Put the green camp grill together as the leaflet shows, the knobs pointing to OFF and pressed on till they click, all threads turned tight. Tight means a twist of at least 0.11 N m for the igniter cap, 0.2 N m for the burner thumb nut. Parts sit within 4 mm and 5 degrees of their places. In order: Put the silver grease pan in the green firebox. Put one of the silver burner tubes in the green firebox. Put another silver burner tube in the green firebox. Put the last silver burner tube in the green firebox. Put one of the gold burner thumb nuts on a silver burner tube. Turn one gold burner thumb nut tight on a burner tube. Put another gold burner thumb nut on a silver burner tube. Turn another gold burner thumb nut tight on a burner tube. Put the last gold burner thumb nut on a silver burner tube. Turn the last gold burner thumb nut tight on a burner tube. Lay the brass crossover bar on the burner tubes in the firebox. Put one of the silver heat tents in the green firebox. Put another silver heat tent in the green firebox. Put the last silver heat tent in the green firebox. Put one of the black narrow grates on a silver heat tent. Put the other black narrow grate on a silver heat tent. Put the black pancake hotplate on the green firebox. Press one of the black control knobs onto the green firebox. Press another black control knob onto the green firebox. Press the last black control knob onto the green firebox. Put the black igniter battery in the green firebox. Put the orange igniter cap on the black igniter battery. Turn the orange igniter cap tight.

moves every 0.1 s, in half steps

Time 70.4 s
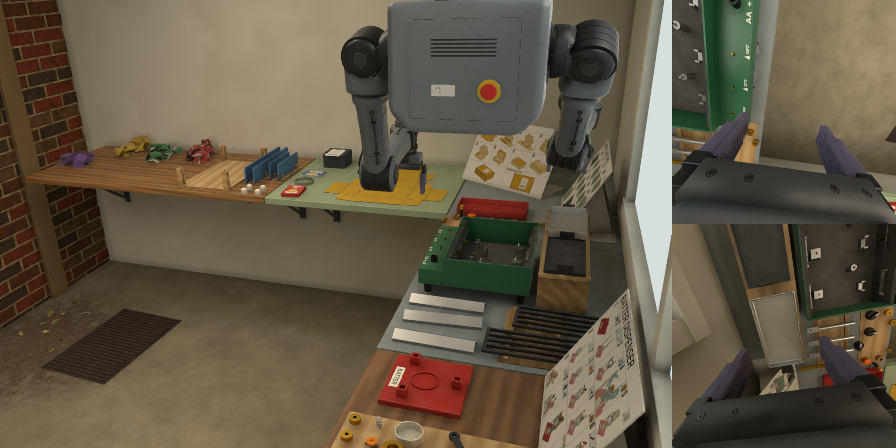C522 R675656715500600500406500534094e645615634 L552675734500600500406500534094e525630648

hold
R499500502505500498500
R500500504516500494500
R504500506524500492500
R505500507530500488500
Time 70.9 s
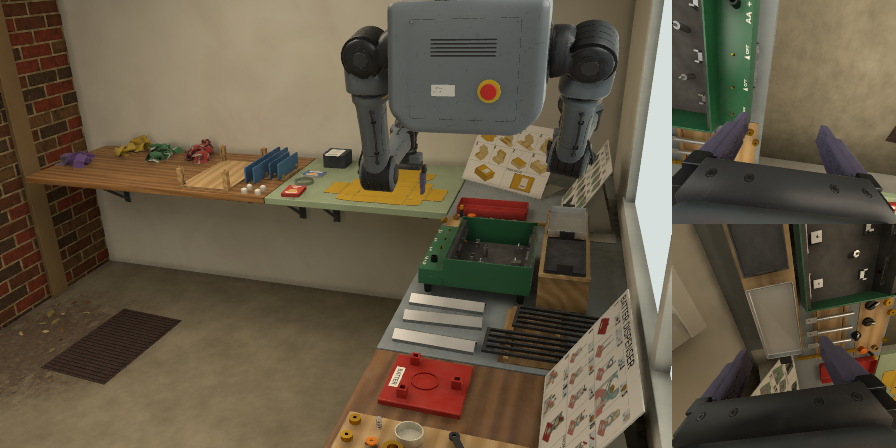C522 R675656716505599514406500535094e645618629 L552675734500600500406500534094e525630648

R504498506530500488500
R500500504524500492500
R500500504515500496500
hold
hold
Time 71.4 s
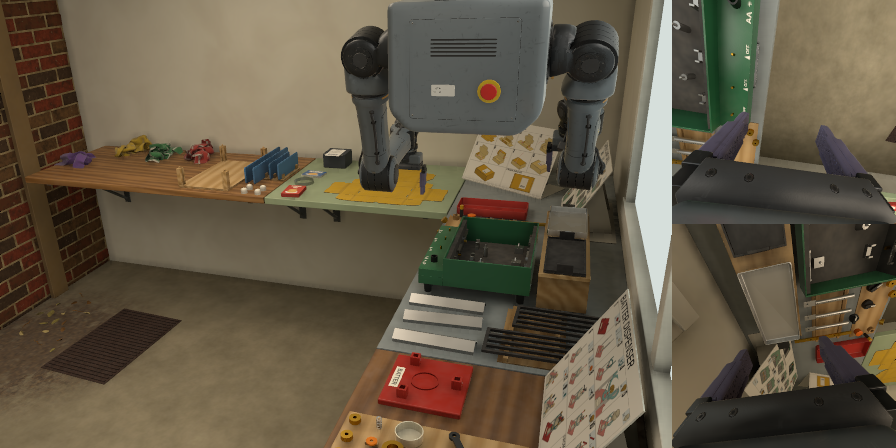C522 R676656717510595529406500535094e647624620 L552675734500600500406500534094e525630648

R488508507512496503500 L477502502501510498466
R473514514523494507500 L450506502502520496500
R463518513530492508500 L430510502502528496500
R461512517536492508500 L425510504503532495500
R460506514540490508500 L420510504503534495500
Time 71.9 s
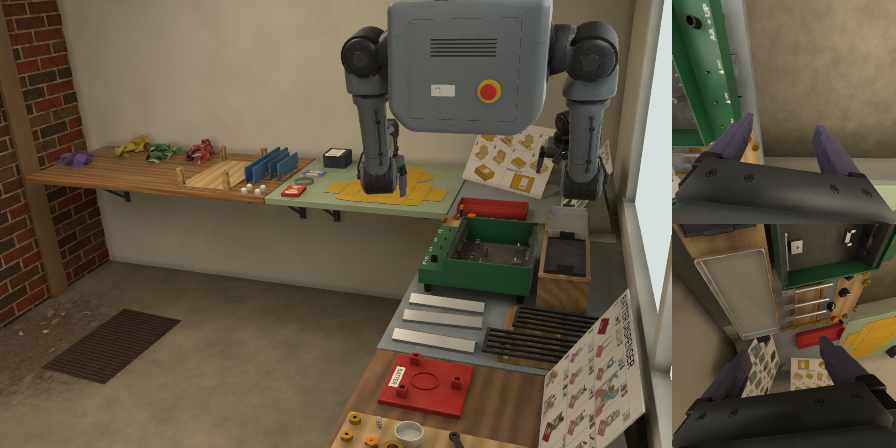C522 R667659721502585553405486527094e646628610 L536677735505600501417503555075e524630645

R457498510543490507500 L418508505503534495500
R454486507548490506500 L418508505503534495500
R455474501551492505500 L420508506503534495500
R456460490554494504500 L418506505502534496500
R455446483557494501500 L418506505502534496500
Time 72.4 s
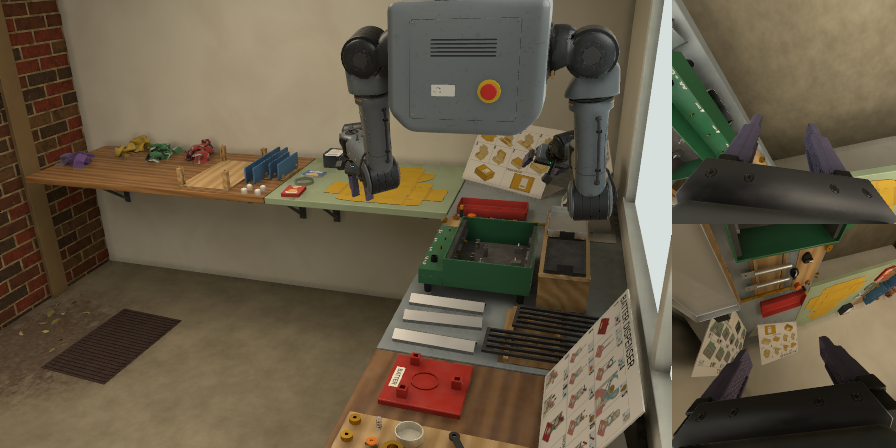C522 R655652720493551586404473508094e643632588 L513679736510599501440506580060e525630647

R460434472561496498500 L419506503503534495500
R465424458561498498500 L420504504503534495500
R468412442562502496500 L420504504503538495500
R471402431563504495500 L420504504503540495500
R476396417563506495500 L419502503504542495500
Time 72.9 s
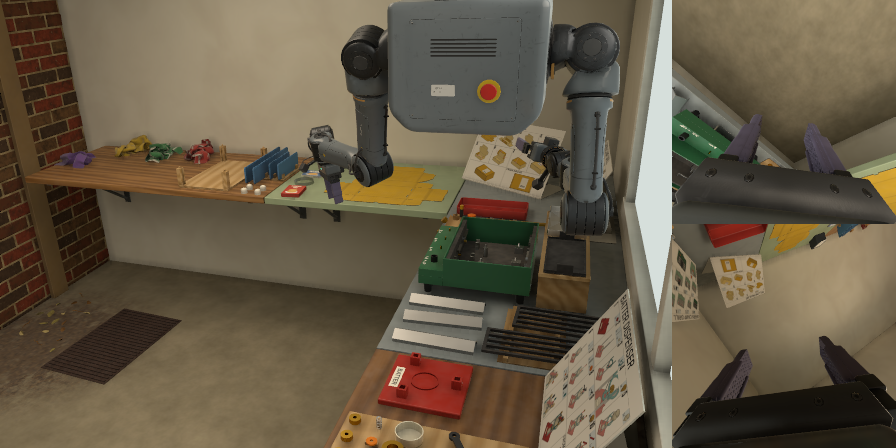C522 R645629705494496600403477494094e631631564 L491680737516599498473506596060e521627657

R483392407562510492500 L418502505505542494500
R485392397562512492500 L418502505503542493500
R488392387560514491500 L418500505503542495500
R490396382557516492500 L419500503503542495500
R493402377554518493500 L418500500503542495500
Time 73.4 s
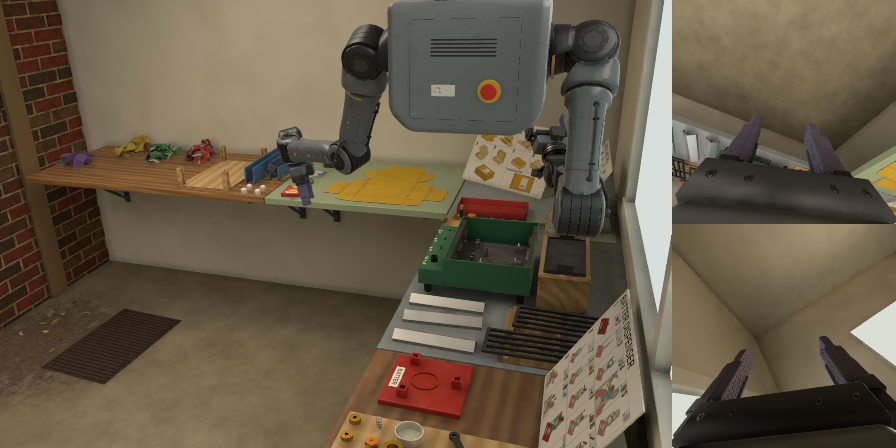C522 R642599674504445583401487497094e620622543 L468681738521597494514503599060e505621668

R493410377552520494500 L419498503503540495500
R494418379548520492500 L423500503503538495500
R496426385544520492500 L438500504503530495500
R496436394540518495500 L457500501502522496500
R495446404536518495500 L479500501
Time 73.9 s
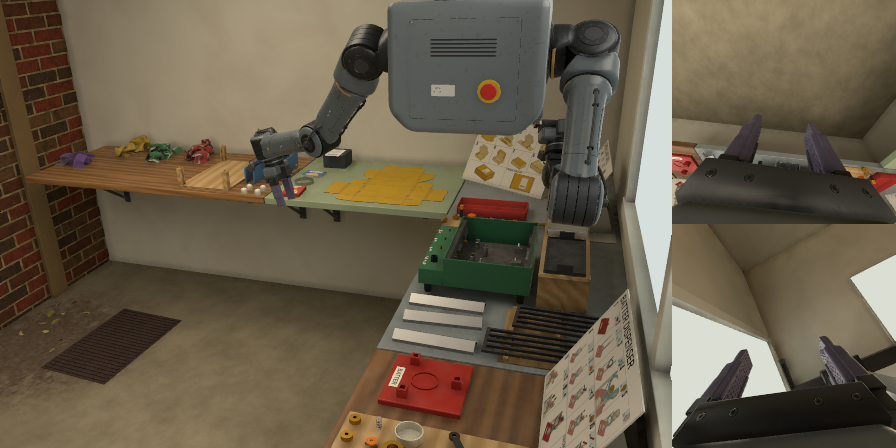C522 R640579643512416552401492511094e612609529 L451681739524597489542500591060e485610674

R495456418529516494500
R498476453517510497500 L502500501500500500500
R500494487 L500500500
R500500500
hold
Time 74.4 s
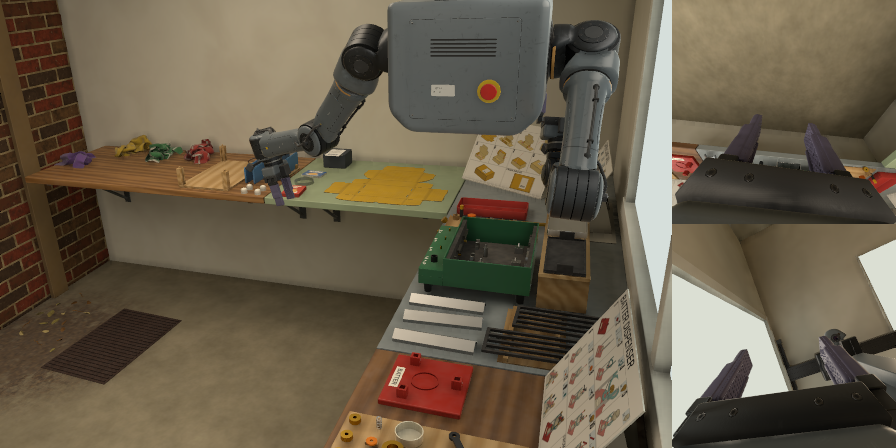C522 R640574634514411543402493516094e609605525 L451680739524597489542500591060e484609675

hold
B500500496
B500501490
B500503483
B500504476
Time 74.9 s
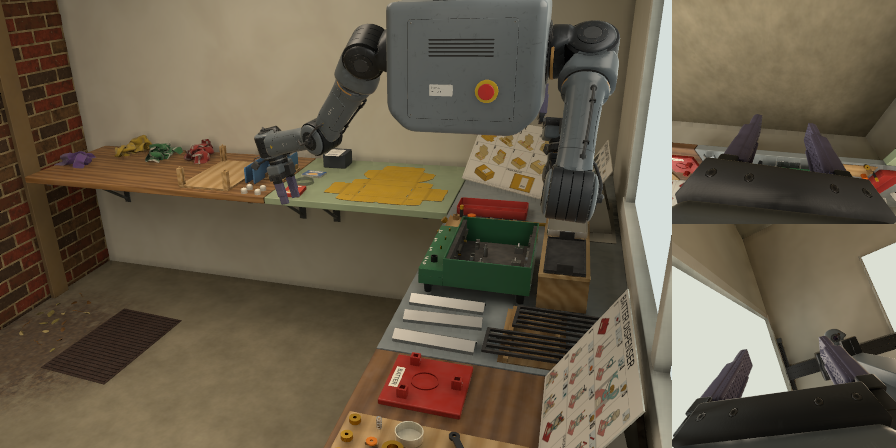C522 R640574632515411542402493520094e607605524 L456681744523597488545500589060e486609677

B501504470
B501505464
B501506457
B501506451
B501507446
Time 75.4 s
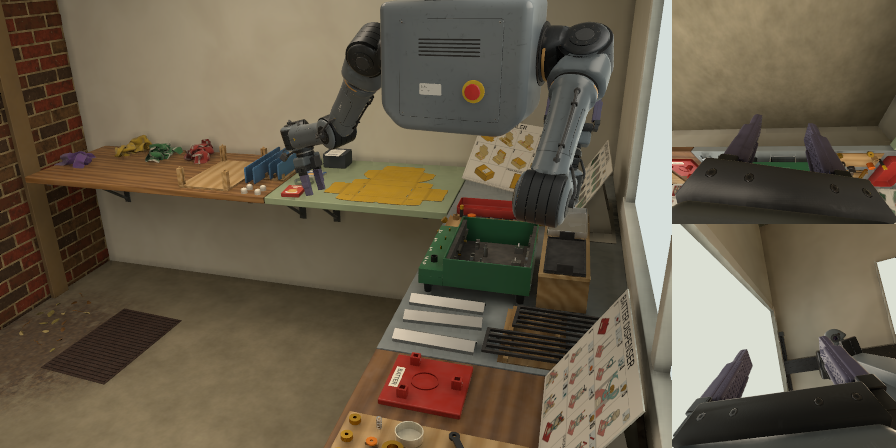C522 R643574622522411539407493535094e593605521 L479680762521597484559500581060e497609691

B501508441
B501509436
L500500500 B501509431
B501509428
B501510426
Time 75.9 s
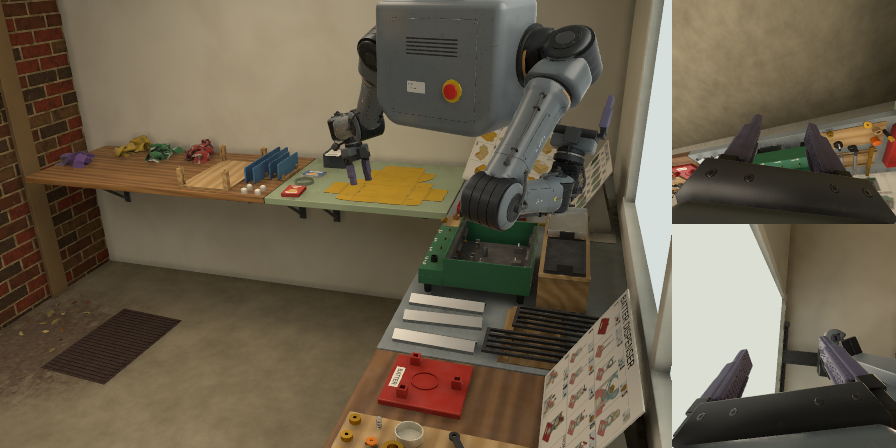C522 R643574605531411532419493558094e570605521 L521681783516597479578500562060e519609709

B502511423
B502511421
B502511419
B501511418
B501511418
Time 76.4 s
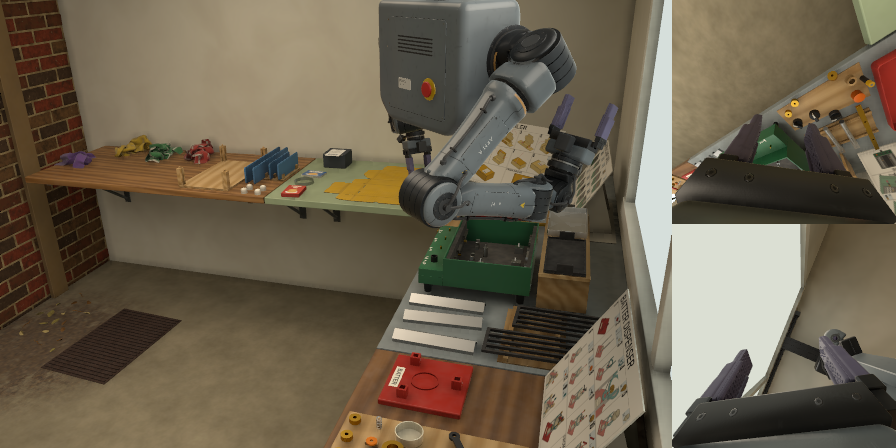C522 R637574586540411521441493581094e542605528 L576681793509597475594500535060e552609723

B502511418
B502511419
B502511421
B501510423
B501510425
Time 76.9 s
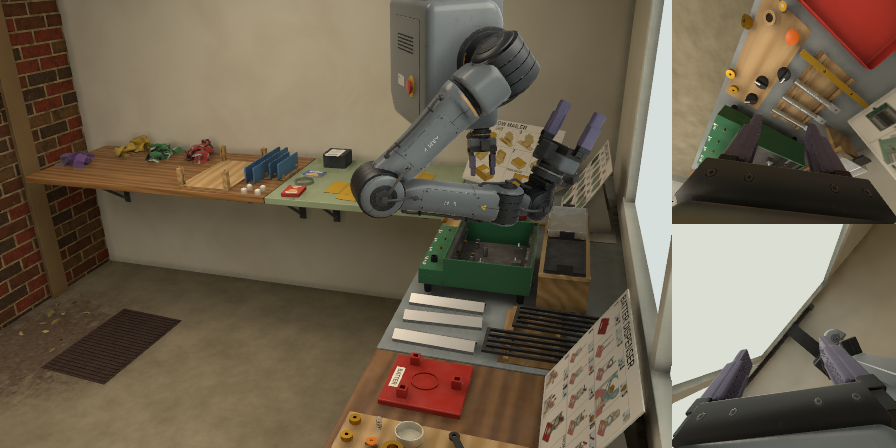C522 R626574570544411508469493595094e518605544 L632680786501597474600500505060e587609727

B502509428
B502509432
B501509437
B501508442
B501507447
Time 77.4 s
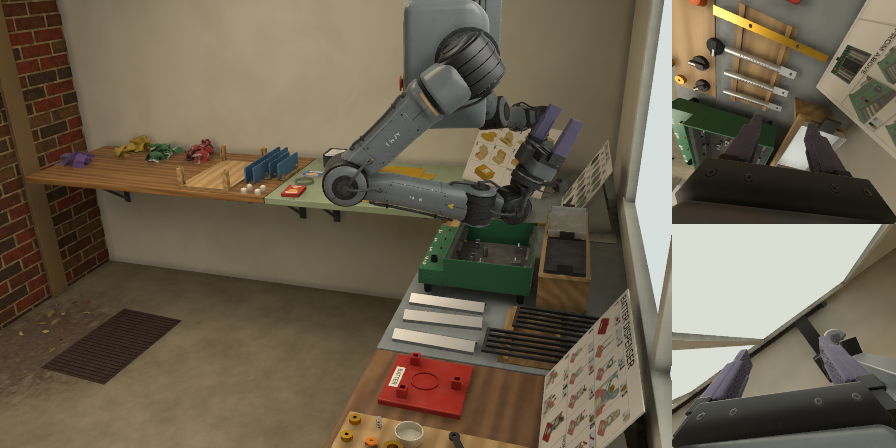C522 R614574560545411497493493599094e502605563 L673681768494597475598501480060e616609721

B501506452
B500506457
B500505464
B500504470
B501503477
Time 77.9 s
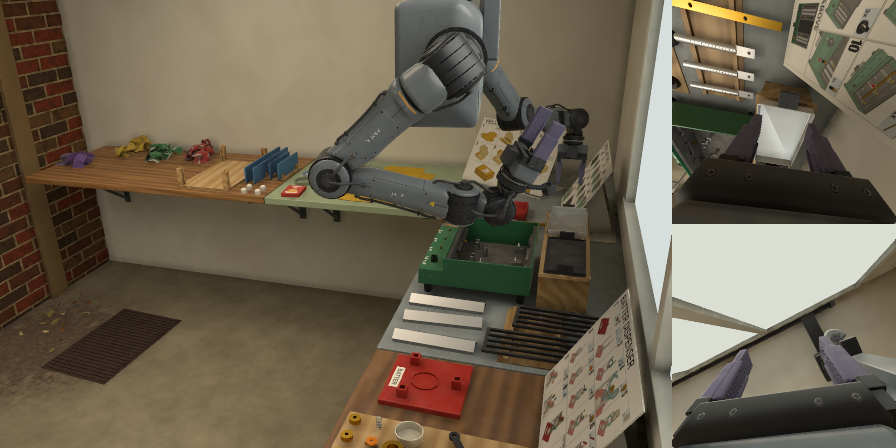C522 R606574555544411490508493599094e495605575 L694681752491597476594500466060e632609714

B501502484
B500501491
hold
hold
hold
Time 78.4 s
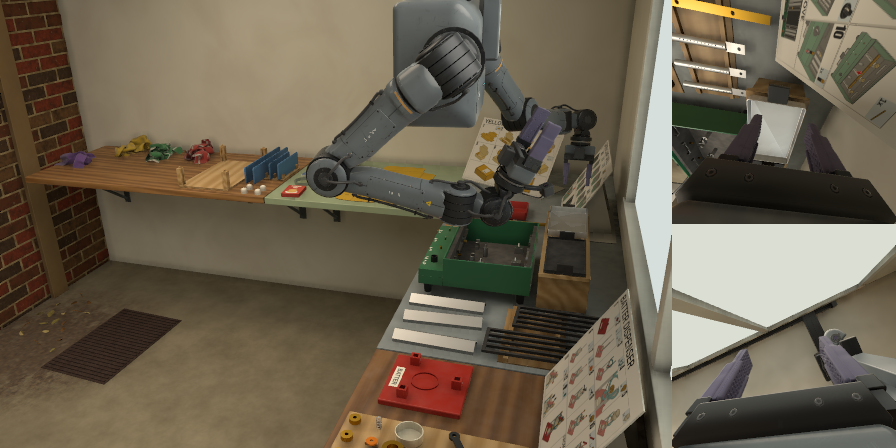C522 R605574555543411489510493599094e494605578 L697681750490597476593500464060e636609712

hold
R500502500 L500502500
R500514500e500514500 L500514500e500514500
R500530500e500530500 L500530500e500532500
R500540500e500540500 L498542499e500540500
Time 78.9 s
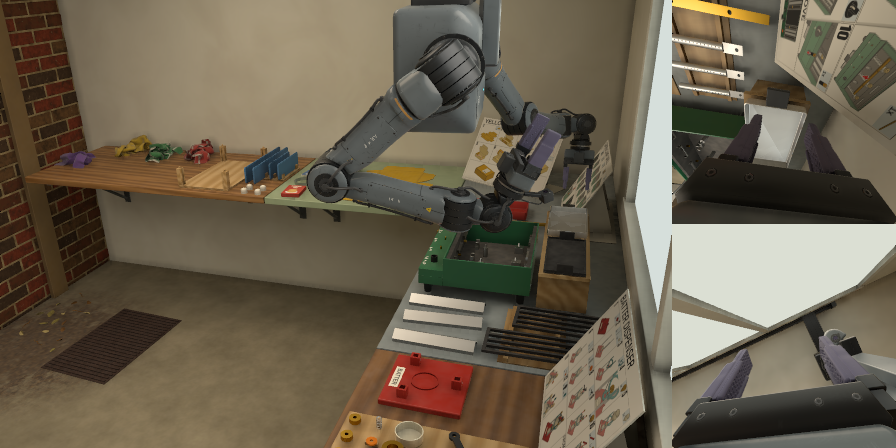C522 R605578555543411489510493599094e494608578 L697684750490597476593500464060e635612713

R500544500e500540500 L500544500e499540502
R500540500e500540500 L500540500e500538500
R500528500e499534502 L500528500e501536498
Re499518502 Le501520498
hold
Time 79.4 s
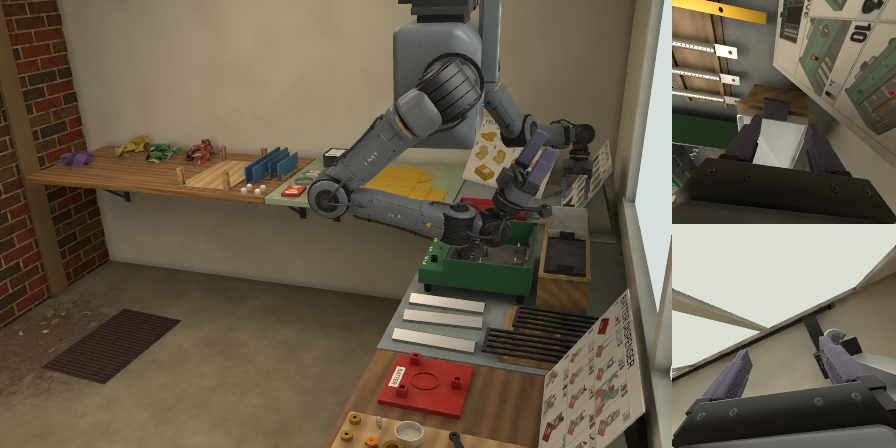C522 R605586555543411489510493599094e494618578 L697693750490597476593500464060e636622712

hold
hold
hold
L492508507
L484516515500498500500
L482516514500496500500
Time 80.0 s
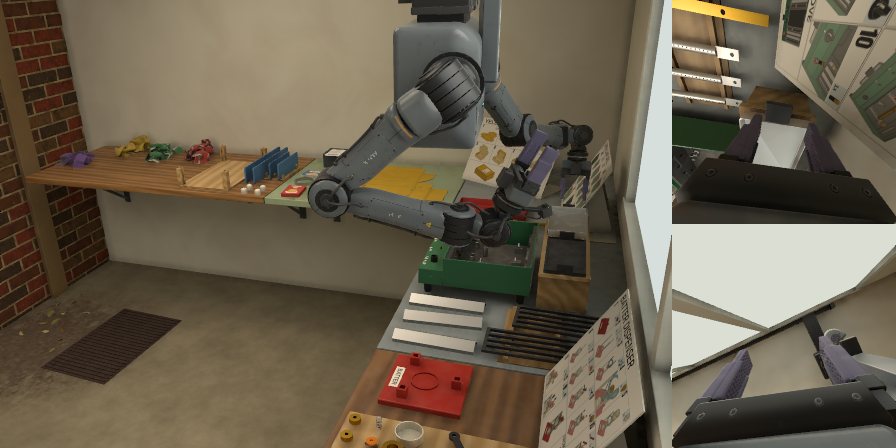C522 R605586555543411489510493599094e494617578 L696694751490597476593500464060e635621714

L488512507
L494508504
L496504503
hold
hold
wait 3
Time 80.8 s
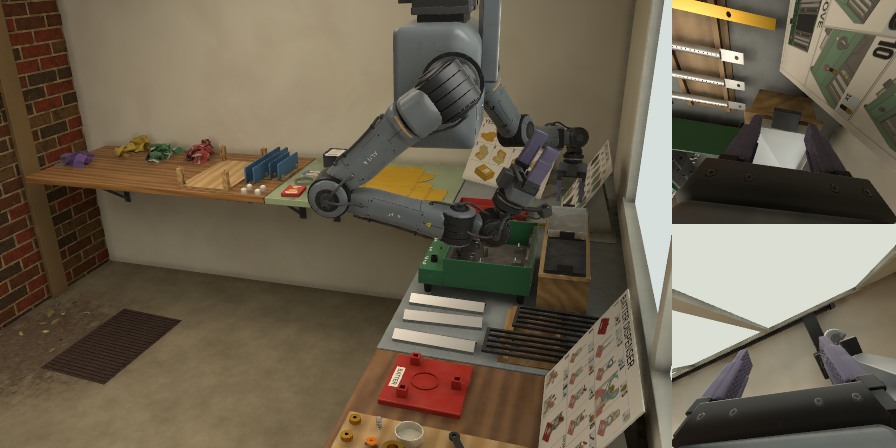C522 R605586555543411489510493599094e494617578 L694696753491597476594500465060e633622714

L500516500
L500530500
L499532502
L501528503501500498500
L500518500
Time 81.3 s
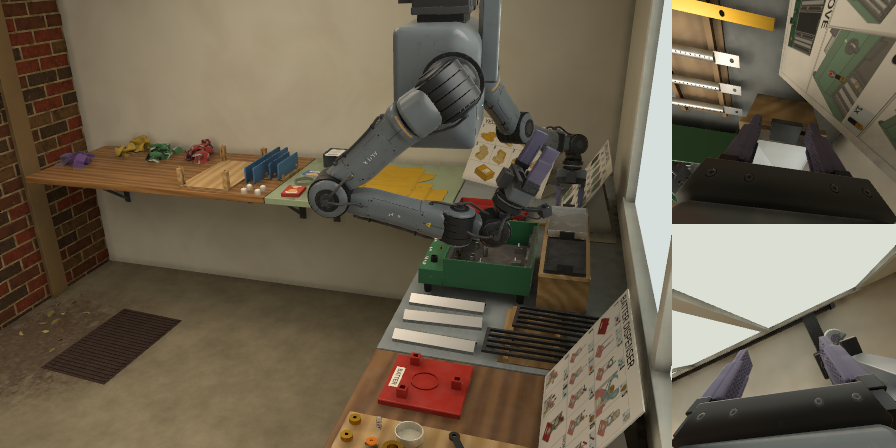C522 R605586555543411489510493599094e494617578 L694703753491597476594500465060e633620717

hold
hold
hold
L500500500500500500466
hold
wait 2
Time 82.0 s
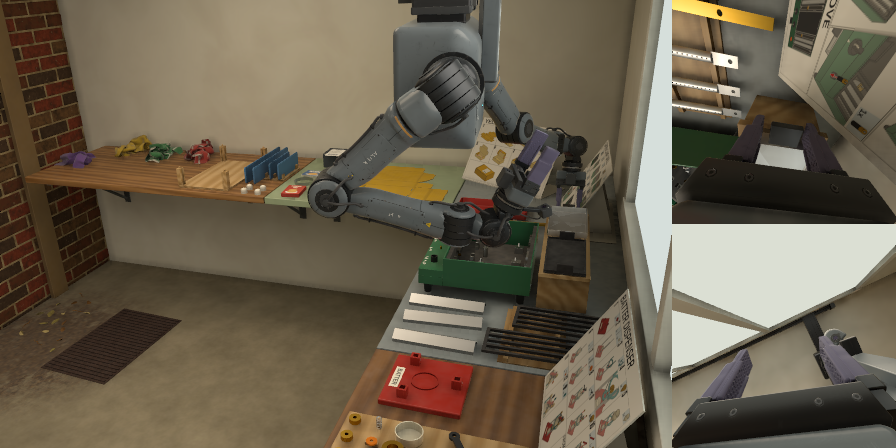C522 R605586555543411489510493599094e494617578 L694704753491597476594500465047e633620717

hold
hold
hold
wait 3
L503480499
L503460499
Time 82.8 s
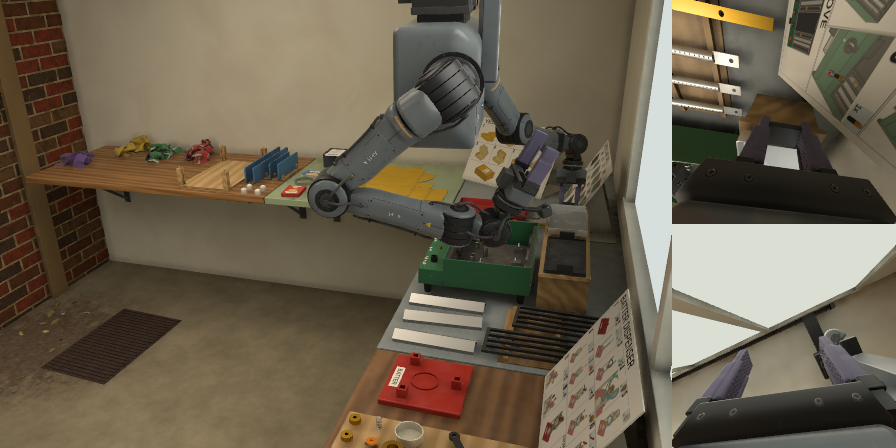C522 R605586555543411489510493599094e494617578 L694701753492597476594500465039e633621717

L500458500
L498464499
L500478500
L500492500
hold
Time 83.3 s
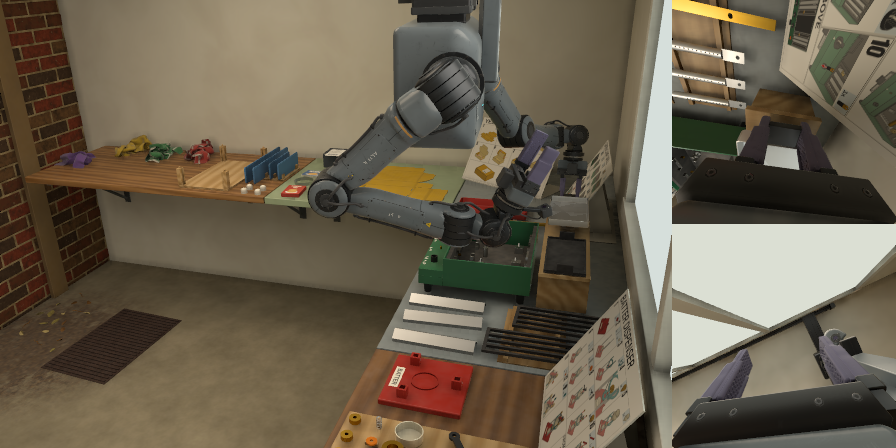C522 R605586555543411489510493599094e494617578 L694694753491597476594500465039e633622714

L500500500
hold
B496498503
B488496507
B480493512
B472490517
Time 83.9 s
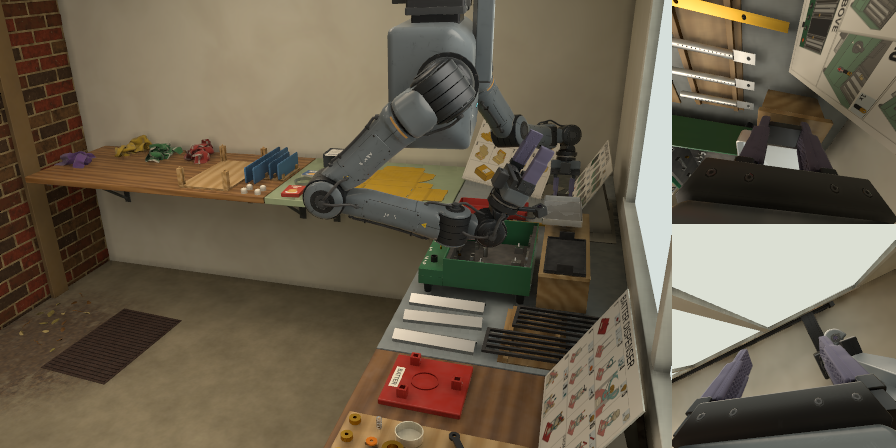C522 R601586555543411490508493599094e490617577 L686694755492597476595500467039e626622715

B465486521
B458484525
B453481529
B448479532
B444478534
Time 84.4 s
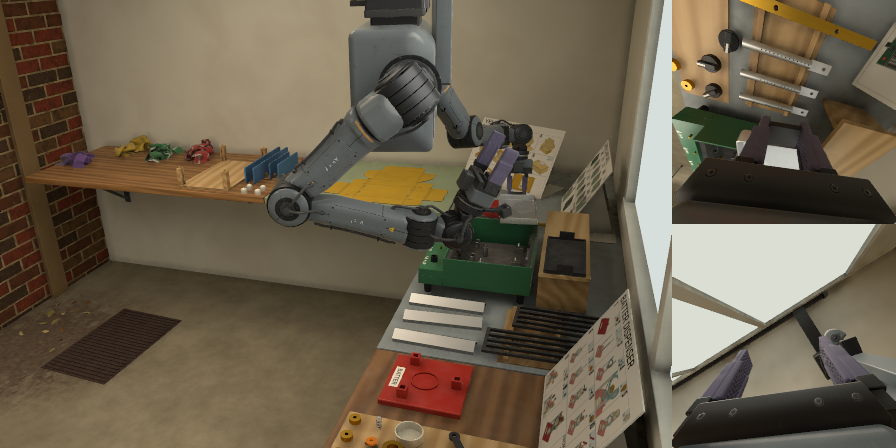C522 R582586557544410494498493600094e469617566 L646694764495597475597500477039e591622718

B440477536
B438475537
B437475538
B437475539
B438475539
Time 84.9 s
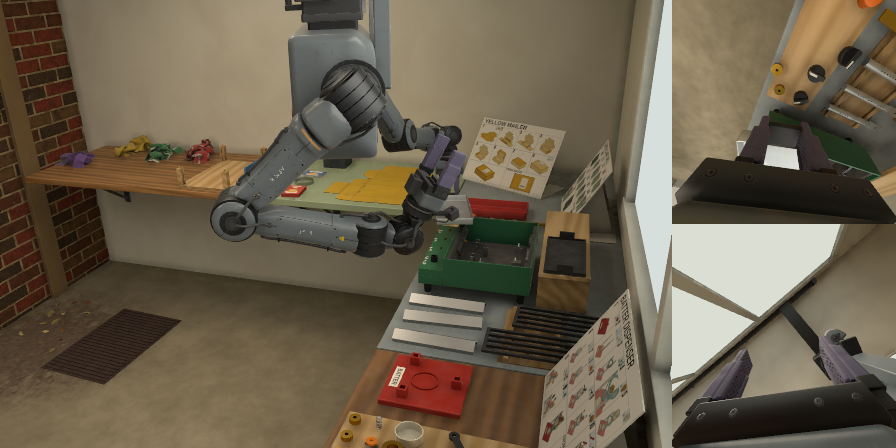C522 R554586556545411501483493598094e441617549 L587694770498597475600500492039e539622717

B440476537
B442477535
B446479532
B452481529
B457483526
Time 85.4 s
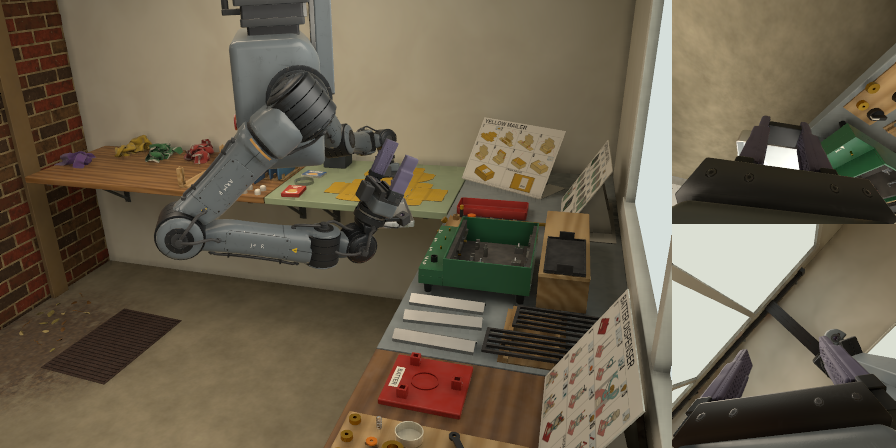C522 R529586551544411507470493595094e418617529 L534694768501597475600500505039e493622708

B463486523
B470489518
B478491513
B486494509
B494498504
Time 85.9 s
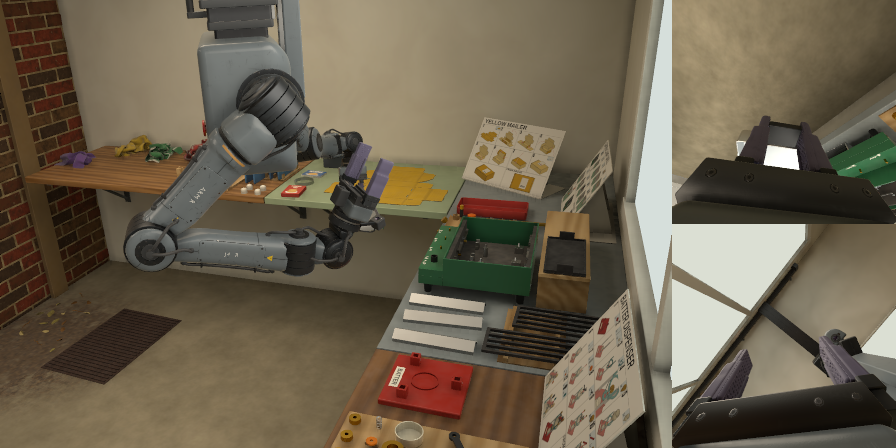C522 R517586547544411510464493593094e408617519 L508695764503597475599500511039e472622702

hold
hold
hold
hold
hold
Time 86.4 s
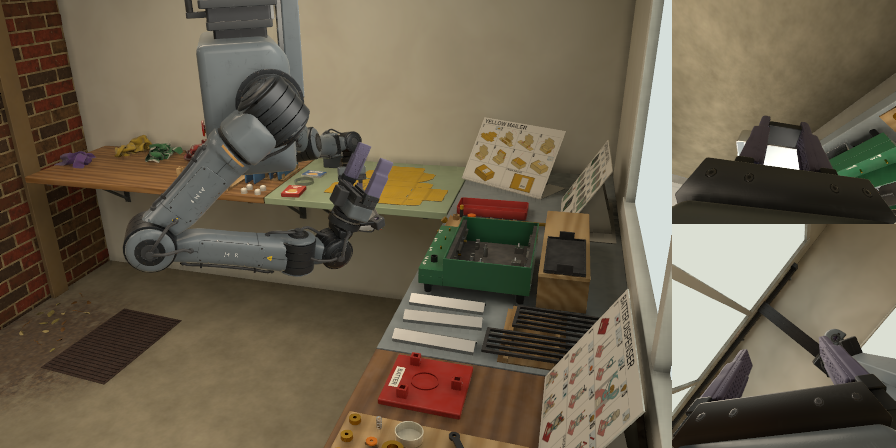C522 R518586547544411510464493593094e408617519 L508694764503597475599500511039e472622702

L517498484500488500500
L536498462500476500500
L556500440498464499500
L564498431498454499500
L571496427497450501500
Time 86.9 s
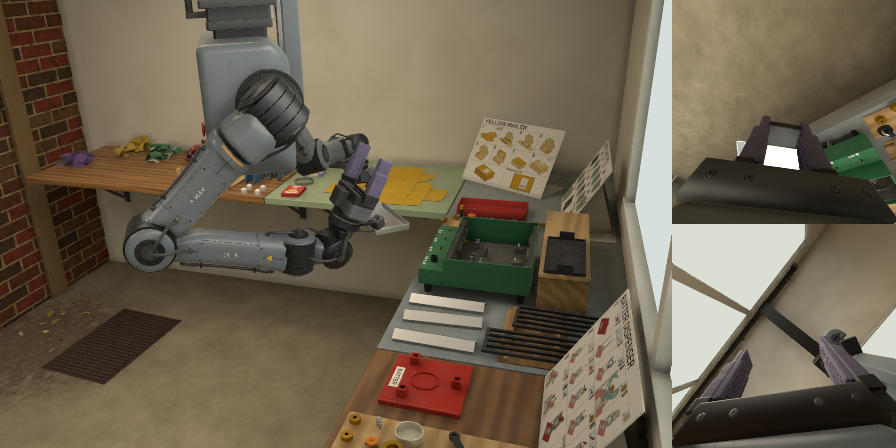C522 R517586547544411510464493593094e408617519 L517694755509597476594499533039e478630688

L572496424497452501500
L572496424498452499500
L571498426500450500500
L571498426500450500500
L571496426498450499500
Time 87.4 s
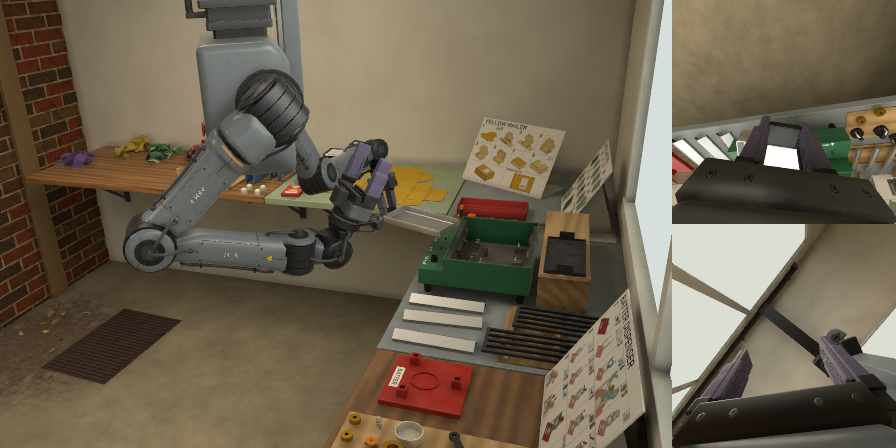C522 R517586547544411510464493593094e408617519 L539693732519597484564500577039e482637666

L571496427498452499500
L566498432498456499500
L547506449498466499500
L528512469499480497500
L512512488501490498500
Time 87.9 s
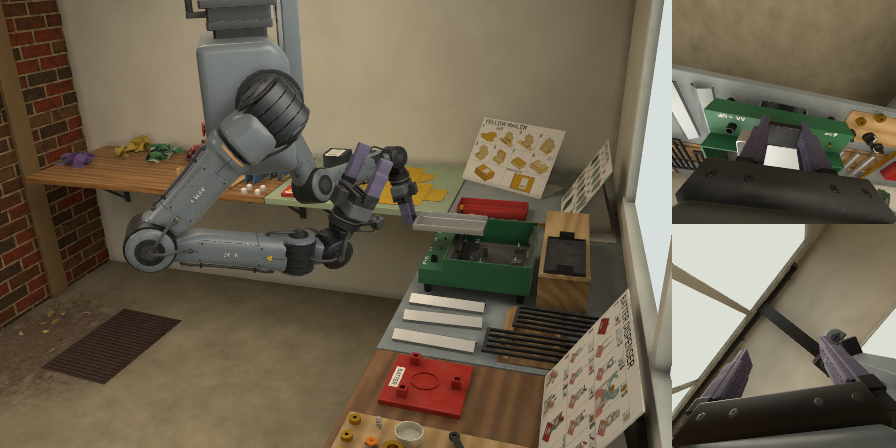C522 R517586547544411510464493593094e408617519 L554694716524597491532500595039e479639656

L506508496
hold
hold
L500500500
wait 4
L479502507
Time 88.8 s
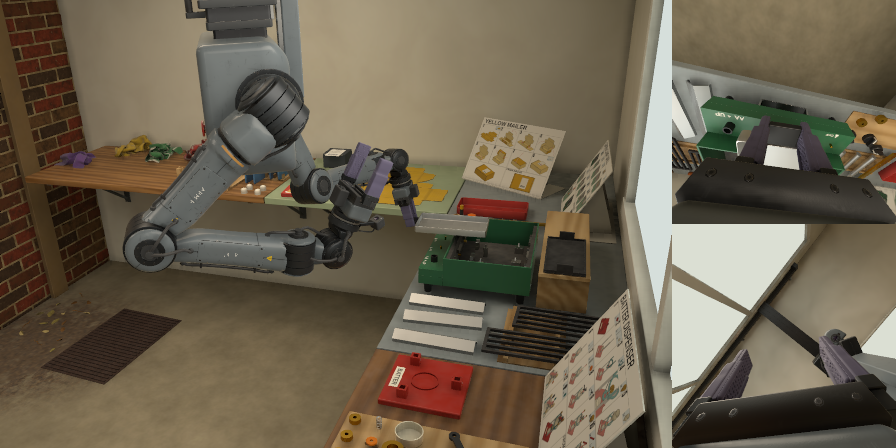C522 R517586547544411510464493593094e408617519 L555695715524597492531500595039e478640656

L455506514
L432510521498498499500
L420510523498496499500
L412510526
L408512529500498500500
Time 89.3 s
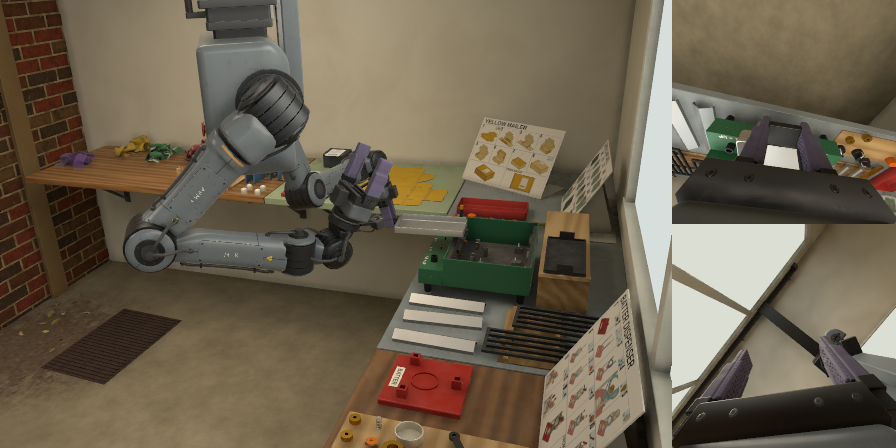C522 R517586547544411510464493593094e408617519 L536698721525596492529500596039e474641651

L408512529500496500500
L411514528
L417530524500498500500
L427548522500498500500
L447570517
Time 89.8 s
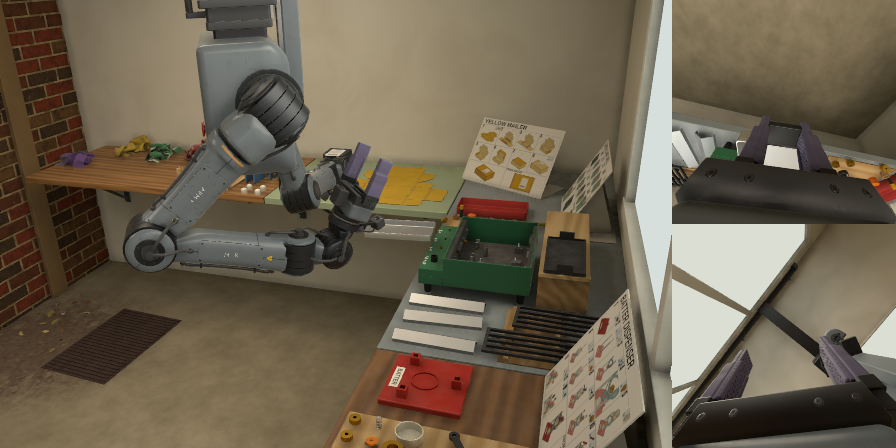C522 R517586547544411510464493593094e408617519 L512705728525597492527500596039e470643649

L469586509
L487588505
L497584501
L500564500501498498500e487500518
L502542501e497500512
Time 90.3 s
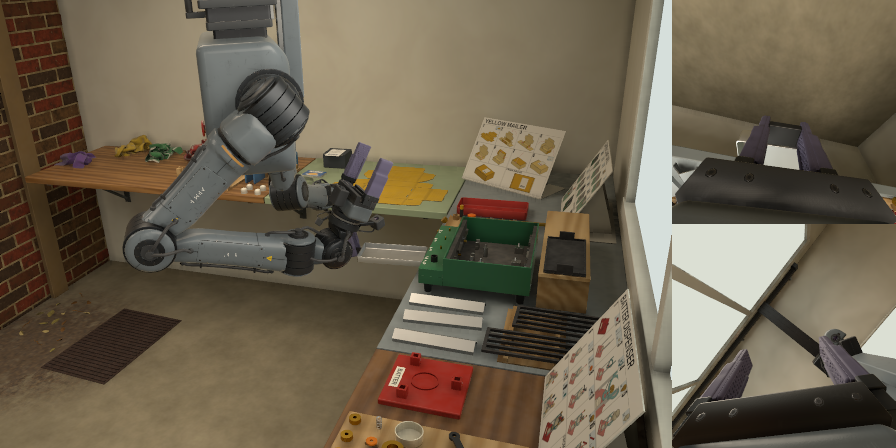C522 R517586547544411510464493593094e408617519 L508728730525597493526500596039e462644656

L503522499e498500508
L500510500e498500504
hold
hold
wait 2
L502500501
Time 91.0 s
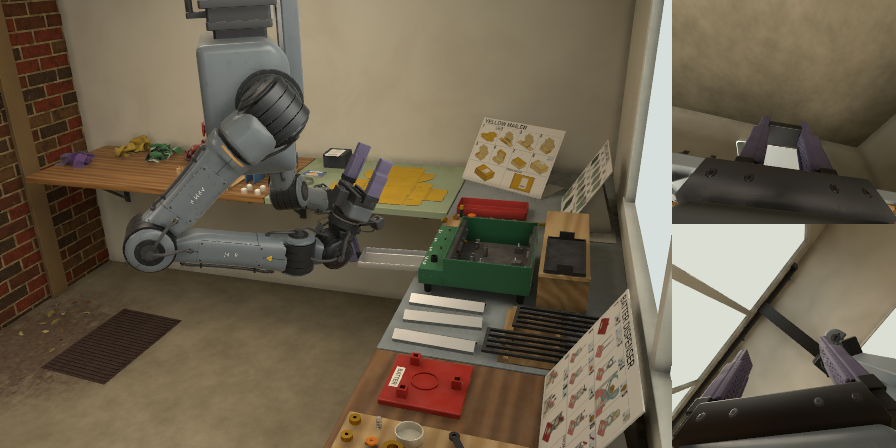C522 R517586547544411510464493593094e408617519 L508731730525597493526500597039e462644658

L504500500
L510498498
L511498496500502500500
L511500496
L509500495
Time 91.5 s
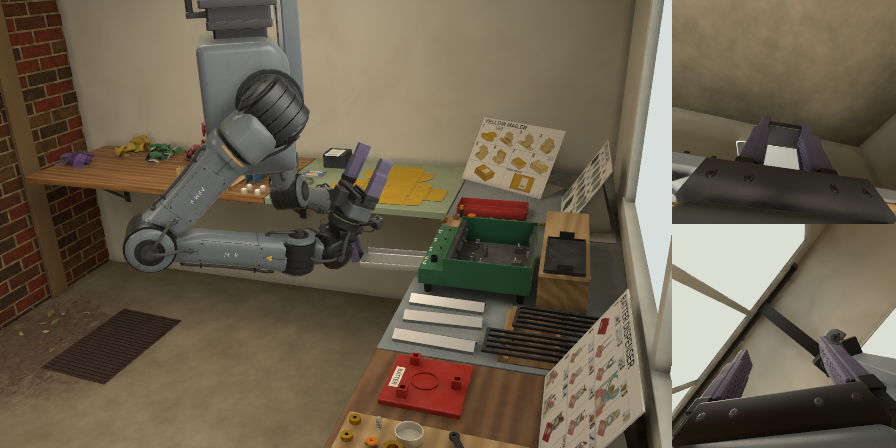C522 R517586547544411510464493593094e408617519 L510731729525597493527500596039e462644658

L511500496
L509500495
L507498495
L503498493
L500500491
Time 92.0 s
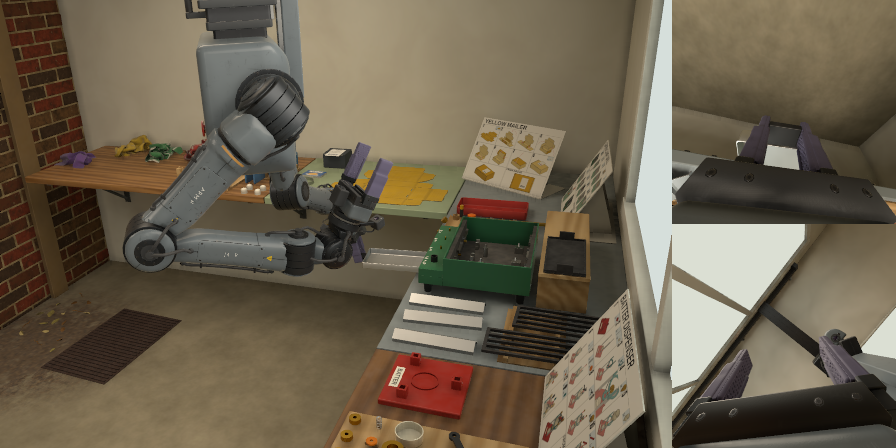C522 R517586547544411510464493593094e408617519 L512731728525597493527500596039e463644657

L501500494
L503500493
L507500495
L510500498500504500500
L512500499500506500500
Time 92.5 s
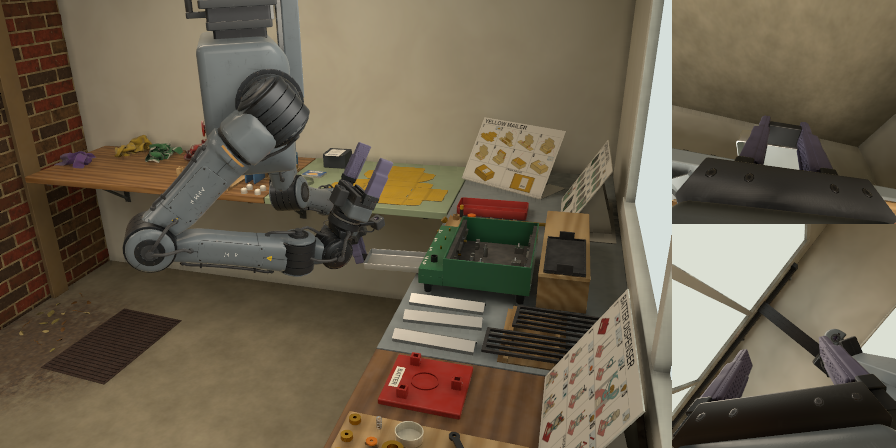C522 R517586547544411510464493593094e408617519 L513731727525597494526500597039e463644656

L510500498
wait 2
L501500498
hold
L503500499
L513500500498506499500
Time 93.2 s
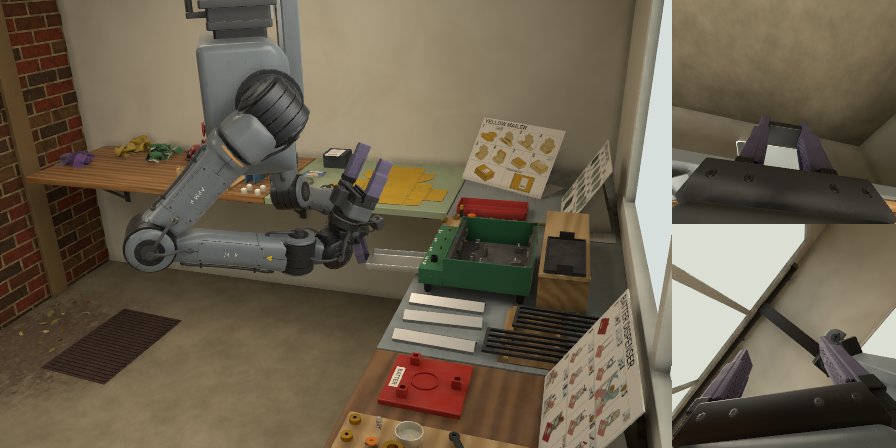C522 R517586547544411510464493593094e408617519 L515731727524597493527500596039e463644657

L524500501498510499500
L528500502499510497500
L530500499499510497500
L533500496
L538500494500508500500
